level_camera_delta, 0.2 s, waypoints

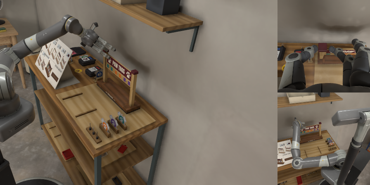R -172 624 1399, 65 64 41, 56 -4 -83, 35, tips 0 -31 175, 30 96 175, 0 27 178, -30 97 175. Base. Camera 937, 6 57 82, 99 -10 0

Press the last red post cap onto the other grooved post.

R490483494500500500509t500496500i500522487m500505500r500517490 B500500500
